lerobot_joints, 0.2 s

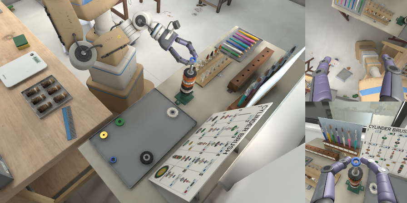R joints 41 35 -65 113 42 -73 122, 560 -244 260, 91 -9 -41, -10 -99 0, 21, tips 0 -20 146, 0 18 147. L joints 148 -1 -146 66 -79 73 -138, 422 214 479, 0 0 -100, 0 -100 0, 126, tips 0 75 146, 0 -74 147. Torso joints 574. Base. Camera 622 -822 804, -20 51 -83, 93 37 1
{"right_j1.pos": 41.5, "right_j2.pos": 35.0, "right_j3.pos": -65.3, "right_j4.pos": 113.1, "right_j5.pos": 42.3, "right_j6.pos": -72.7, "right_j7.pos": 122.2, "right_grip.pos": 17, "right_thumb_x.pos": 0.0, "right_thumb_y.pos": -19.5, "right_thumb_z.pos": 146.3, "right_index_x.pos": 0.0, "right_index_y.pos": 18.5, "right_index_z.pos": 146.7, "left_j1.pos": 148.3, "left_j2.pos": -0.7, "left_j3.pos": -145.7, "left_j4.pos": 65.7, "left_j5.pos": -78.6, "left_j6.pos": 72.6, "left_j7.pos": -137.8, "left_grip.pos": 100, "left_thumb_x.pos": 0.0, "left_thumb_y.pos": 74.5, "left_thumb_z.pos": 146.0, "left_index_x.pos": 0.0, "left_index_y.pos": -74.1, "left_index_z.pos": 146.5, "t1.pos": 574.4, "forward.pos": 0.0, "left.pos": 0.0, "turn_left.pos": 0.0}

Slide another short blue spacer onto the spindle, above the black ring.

{"right_j1.pos": 38.2, "right_j2.pos": 34.7, "right_j3.pos": -63.0, "right_j4.pos": 111.7, "right_j5.pos": 39.9, "right_j6.pos": -69.1, "right_j7.pos": 122.9, "right_grip.pos": 5, "right_thumb_x.pos": 0.0, "right_thumb_y.pos": -14.3, "right_thumb_z.pos": 144.8, "right_index_x.pos": 0.0, "right_index_y.pos": 11.7, "right_index_z.pos": 144.6, "left_j1.pos": 148.2, "left_j2.pos": -0.8, "left_j3.pos": -145.8, "left_j4.pos": 65.7, "left_j5.pos": -78.6, "left_j6.pos": 72.7, "left_j7.pos": -137.8, "left_grip.pos": 100, "left_thumb_x.pos": 0.0, "left_thumb_y.pos": 74.5, "left_thumb_z.pos": 146.0, "left_index_x.pos": 0.0, "left_index_y.pos": -74.1, "left_index_z.pos": 146.5, "t1.pos": 574.4, "forward.pos": 0.1, "left.pos": 0.0, "turn_left.pos": 0.0}
